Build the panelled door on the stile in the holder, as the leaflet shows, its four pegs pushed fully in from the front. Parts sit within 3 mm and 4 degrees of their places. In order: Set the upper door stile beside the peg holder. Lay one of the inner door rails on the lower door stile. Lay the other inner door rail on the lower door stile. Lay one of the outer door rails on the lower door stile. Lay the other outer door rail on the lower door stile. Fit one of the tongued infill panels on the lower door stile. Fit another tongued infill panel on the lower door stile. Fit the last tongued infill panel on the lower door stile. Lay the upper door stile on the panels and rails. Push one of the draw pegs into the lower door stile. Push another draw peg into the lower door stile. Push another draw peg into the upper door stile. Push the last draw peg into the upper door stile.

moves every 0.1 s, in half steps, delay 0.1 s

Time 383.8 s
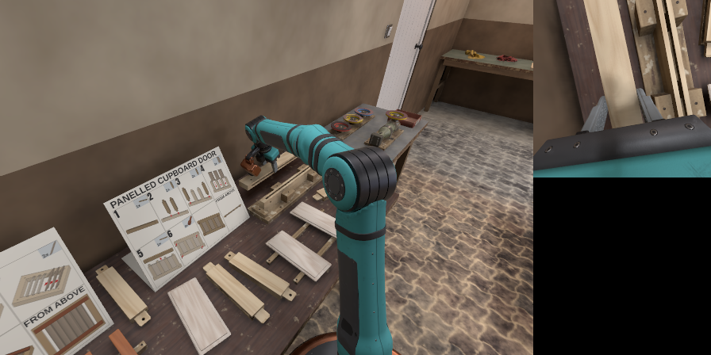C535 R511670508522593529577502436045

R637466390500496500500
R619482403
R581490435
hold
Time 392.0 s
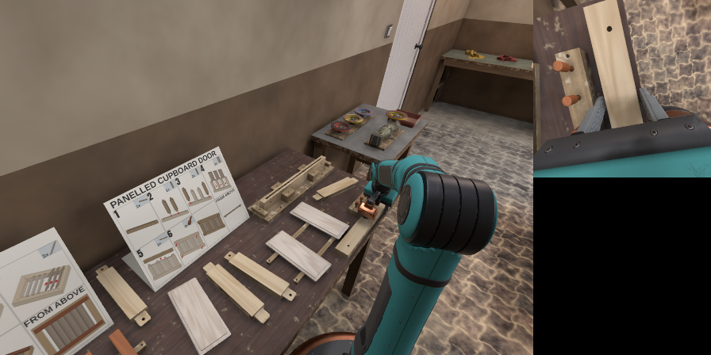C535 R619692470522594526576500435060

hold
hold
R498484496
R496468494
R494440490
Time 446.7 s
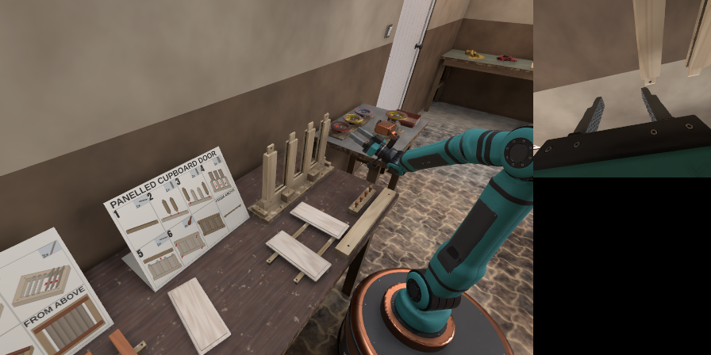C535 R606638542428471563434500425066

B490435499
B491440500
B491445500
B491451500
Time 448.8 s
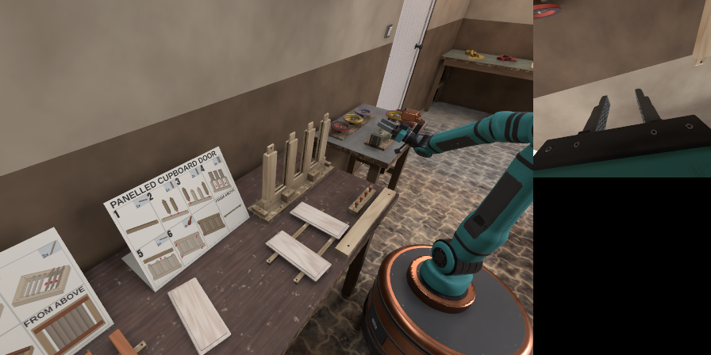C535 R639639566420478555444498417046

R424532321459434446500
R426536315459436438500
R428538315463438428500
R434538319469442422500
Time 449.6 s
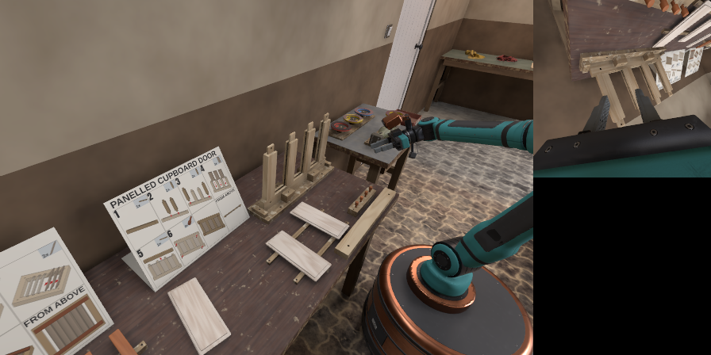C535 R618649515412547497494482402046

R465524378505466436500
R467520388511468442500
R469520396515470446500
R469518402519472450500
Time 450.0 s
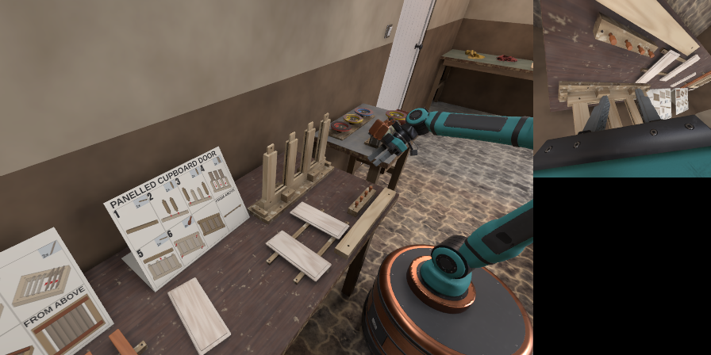C535 R611654494438576482508483402046

R469518406523474454500
R469516410526474460500
R469516412530476464500
R471516416532476466500
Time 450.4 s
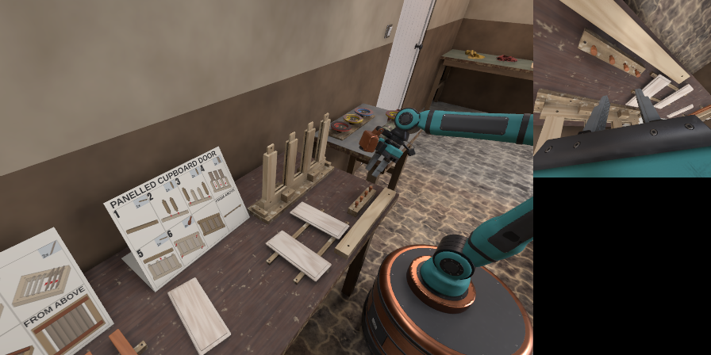C535 R607657481458589484516490402046

R469516418534478470500
R469516420536478474500
R467516420538478480500
R467516420540478484500
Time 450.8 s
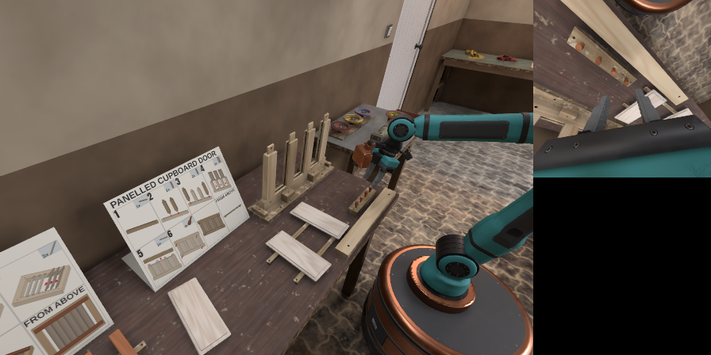C535 R602660469475597497527504404046

R465516420542478489500
R463516420544478493500
R459516418546476497500
R457516415546476501500
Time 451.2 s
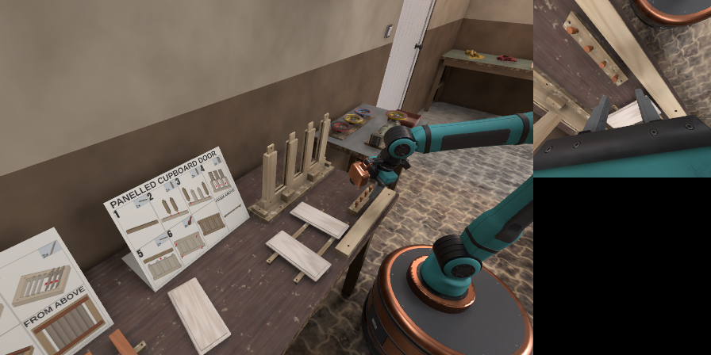C535 R597662457482597516539522411046

R455518411548476507500
R451518407550474513500
R449518403550474517500
R443520397552470525500
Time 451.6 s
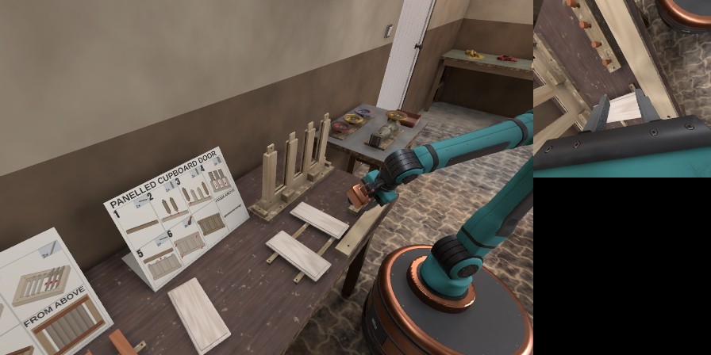C535 R590665445478590538549543424046

R437520387552468531500
R431522377552464541500
R426522367551458553500
R424520365547454563500
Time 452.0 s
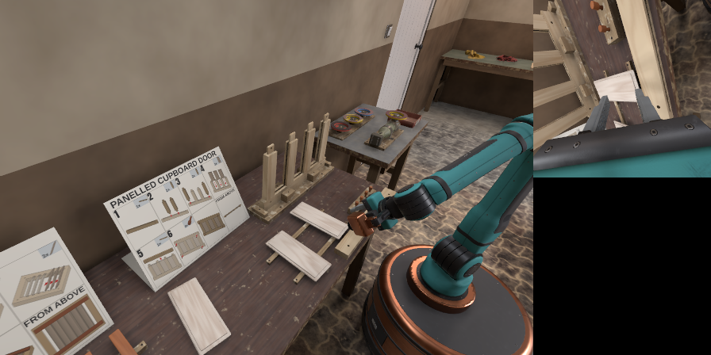C535 R581668429460573556551568448046

R426516369541448570500
R431514379531446572500
R439514389521444568500
R443520393511452554500
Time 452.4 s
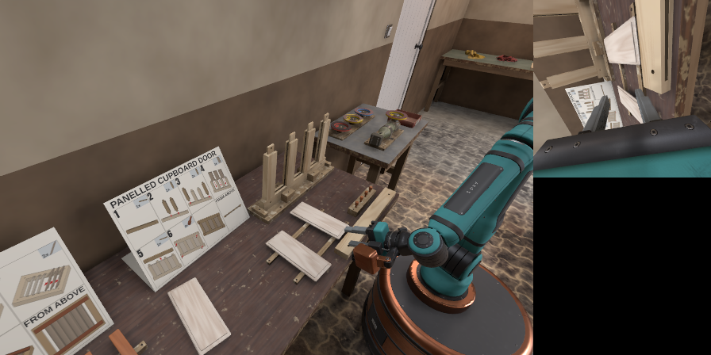C535 R568672407423536554529593480046

R441532391506466536500
R437544397
R435554413
R443554441
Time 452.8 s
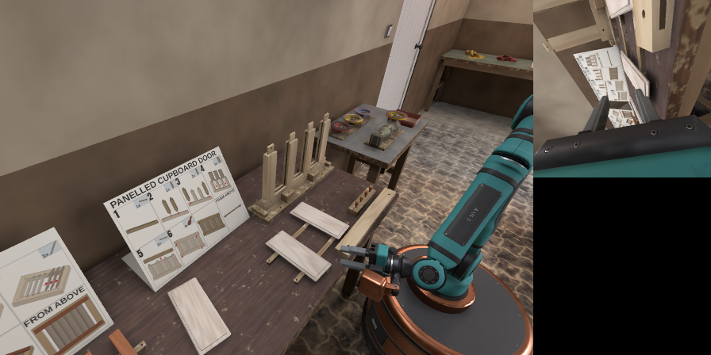C535 R560675393410518540514598487046

R456544471
R472530494
hold
hold
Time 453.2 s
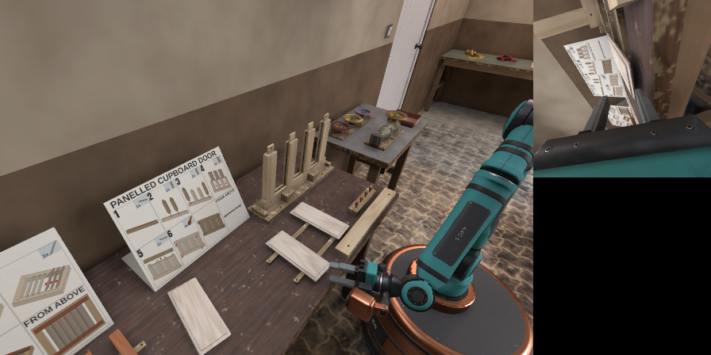C535 R552683386410517539513598488046

R500500502
hold
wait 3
R504496502
hold
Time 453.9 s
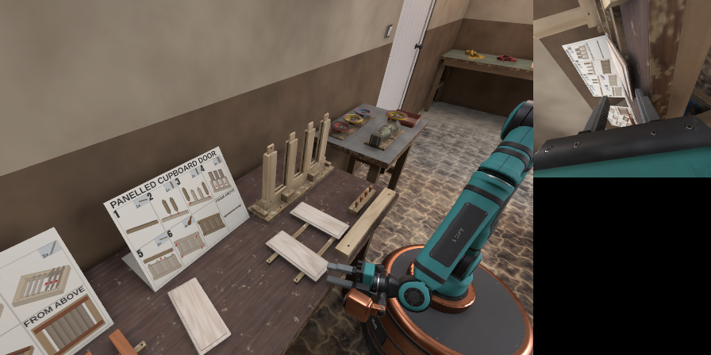C535 R551684386410517539513598488046

hold
R504498502
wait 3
R496500506
R490502510
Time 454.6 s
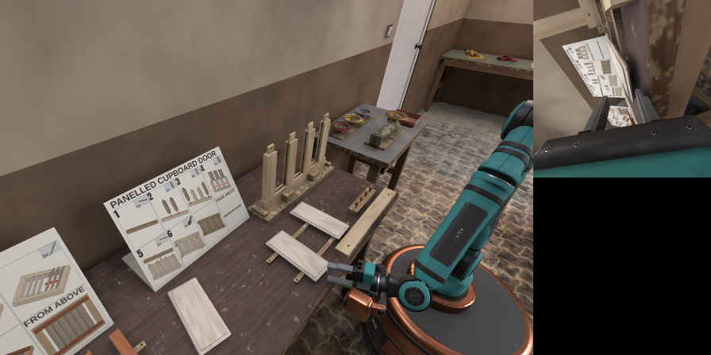C535 R551684387410517539513598488046

R484504516
R482504520
R480502522
R480500524
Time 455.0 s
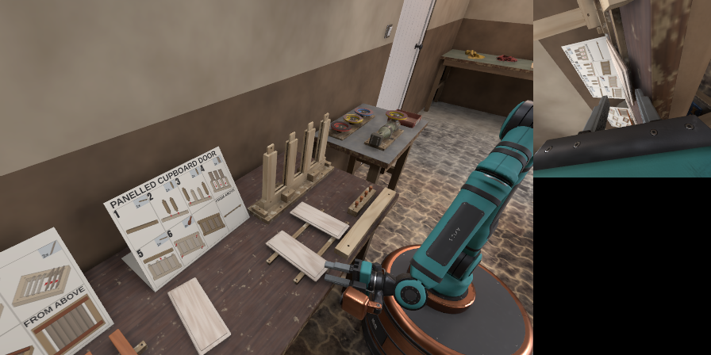C535 R549685389410517539513598488046

R480500522
R484498518
R488498512
R494496508500500500460
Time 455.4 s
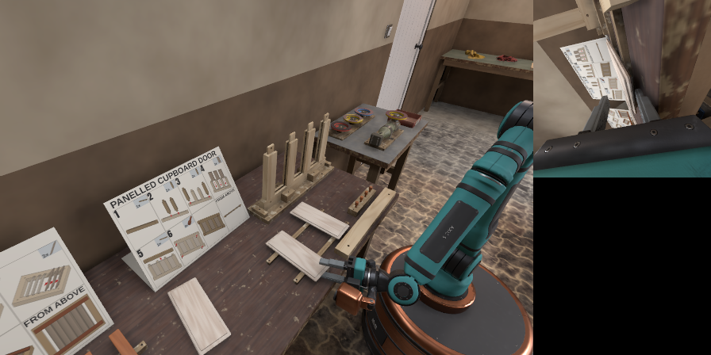C535 R546685392410517539513598488046

R498494504504500504460
R500490502506500508460
R502492500506500508478
hold
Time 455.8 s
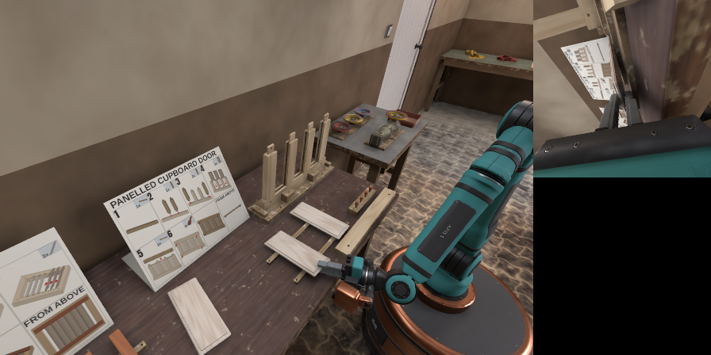C535 R545685393409515539511599489012

hold
hold
R502496500
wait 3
R502482502
R502464504
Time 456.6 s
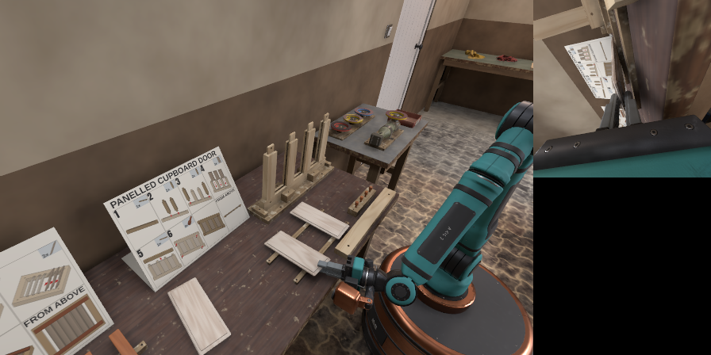C535 R545685393409513539510599490011

R504434516
R506412532
R509394558500500500500
R513388582496500496500
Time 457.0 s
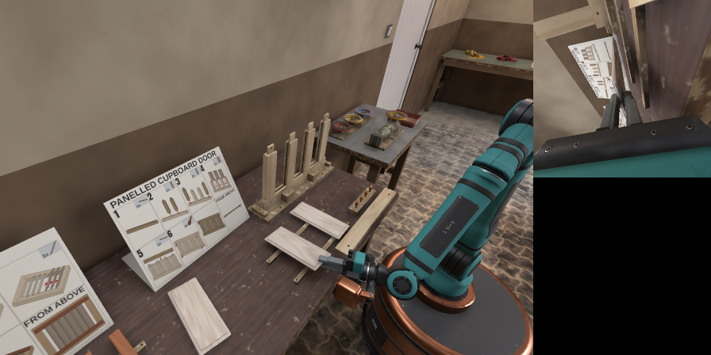C535 R545678394409513540510599490011

R517390604486502482500
R521392614472502466500
R523394620467500458500
R523392620463498458500
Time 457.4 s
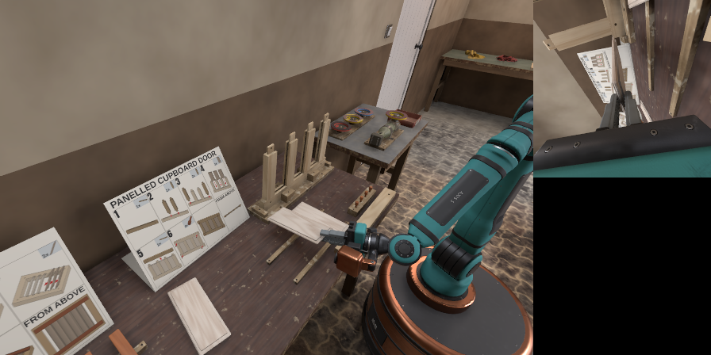C535 R547660411412526539520596482011

R523394618466498464500
R521396614470498470500
R521400612474500472500
R521402612476500472500
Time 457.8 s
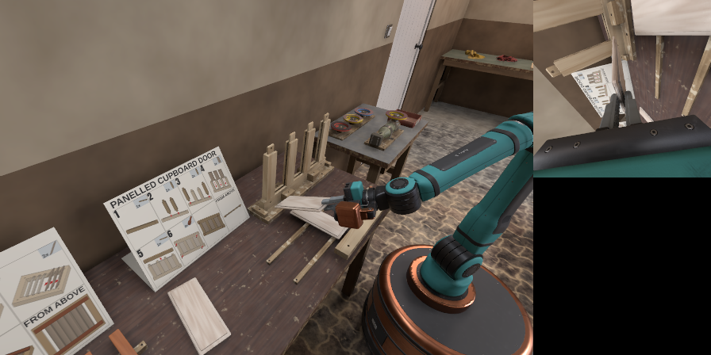C535 R550647427418548532538587467011

R523400614476500472500
R523398618474500470500
R525392622474500470500
R524388626472498468500
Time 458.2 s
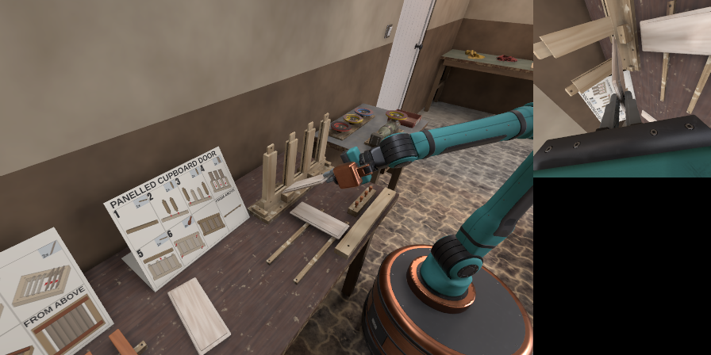C535 R553633444427564525550575456011

R524386630472498466500
R524384632470498466500
R526384634470500466500
R526384634470500466500
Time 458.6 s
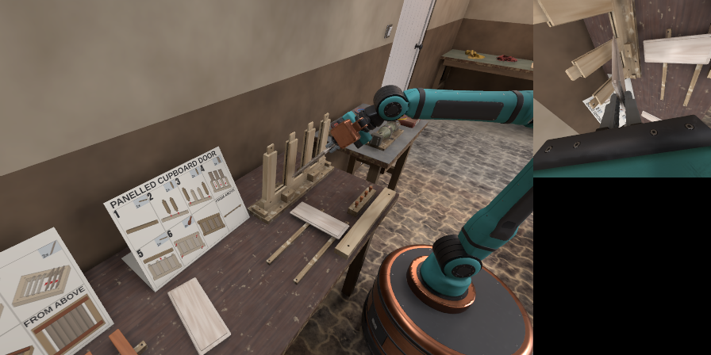C535 R556614466442580512564555446011

R526384634470500464500
R526386632468500460500
R524390630467500456500
R525396624463500450500
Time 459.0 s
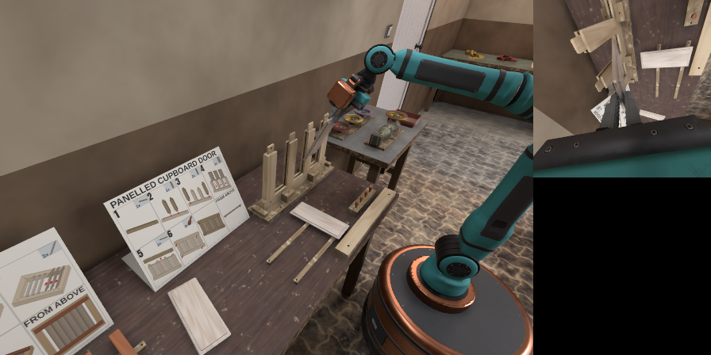C535 R560597486458591498572532438011

R521402620463500450500
R513408618470500462500
R503416618
R493428610
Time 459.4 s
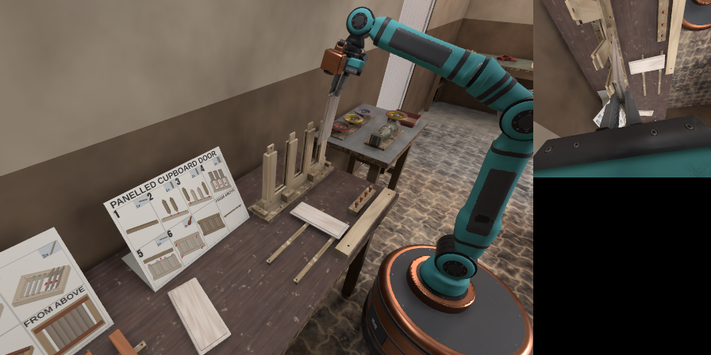C535 R562583502477596482576506435011

R483444598
R475466574
R473486550
R482496528
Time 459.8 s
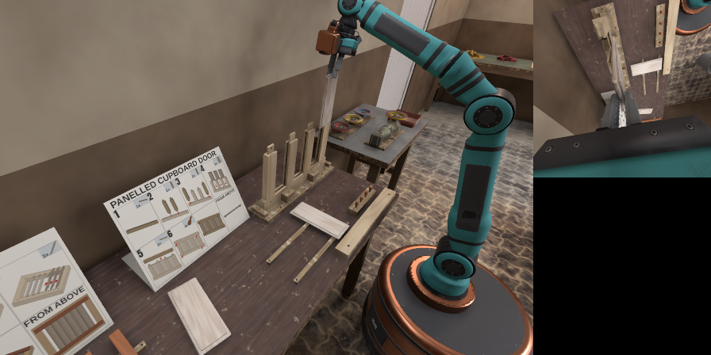C535 R560573519481596479576501435011

hold
R498498504
hold
hold
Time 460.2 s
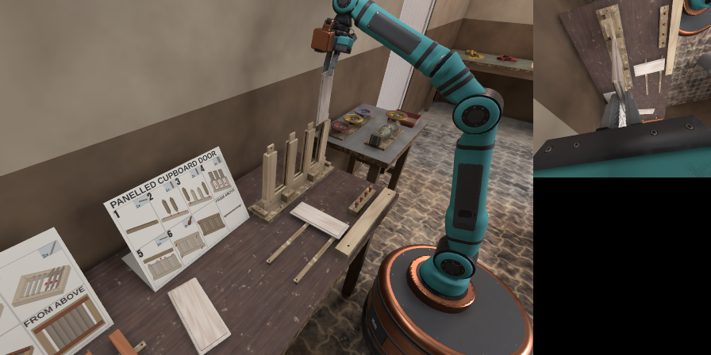C535 R558573522482596479576500435011

hold
hold
R502498498
R502498498500500498500
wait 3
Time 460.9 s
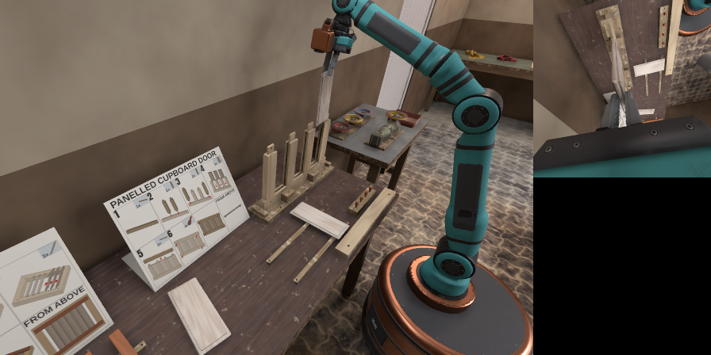C535 R558574522482596479576500435011

hold
R502496498
R498498500
R494498504498500502500
R492500508
